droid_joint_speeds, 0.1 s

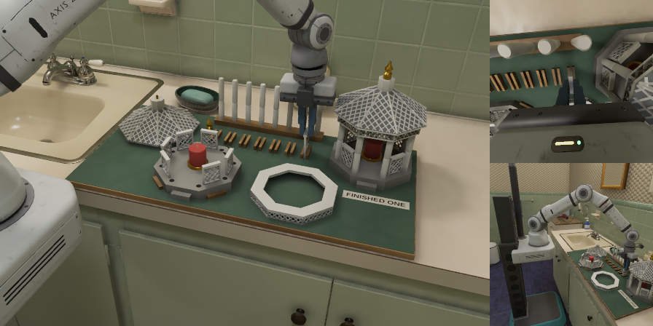R joints 36 52 80 -4 46 -36, 578 -388 878, 0 -6 -100, 5 -100 6, 7. Torso joints 534. Base. Camera -342 -560 1413, 78 27 -56, 34 -94 2

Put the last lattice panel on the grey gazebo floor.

[0.00, 0.00, 0.00, 0.00, 0.00, 0.00, 0.94, 0.000, 0.000, 0.000, 0.00]
